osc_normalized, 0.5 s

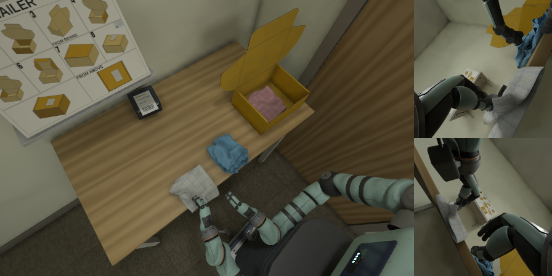R 408 -1 18, 88 -11 -46, 47 25 85, 22, tips 13 22 104, 17 57 105, 3 56 105. L 492 108 36, 86 -12 -50, -43 38 -82, 0, tips 13 -33 106, 18 -45 106, 5 -43 108. Base. Camera 384 190 897, 28 -31 -91, -70 -72 3

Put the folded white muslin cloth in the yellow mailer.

[0.000, 0.000, 0.000, 0.000, 0.000, 0.000, 0.47, 0.000, 0.000, 0.000, 0.000, 0.000, 0.000, 0.000, 0.000, 0.000, -0.038, 0.102, -0.080, -0.013, -0.075, -0.002, 1.00, 0.000, 0.000, 0.000, 0.000, 0.000, 0.000, 0.000, 0.000, 0.000, 0.000, 0.000, 0.000]
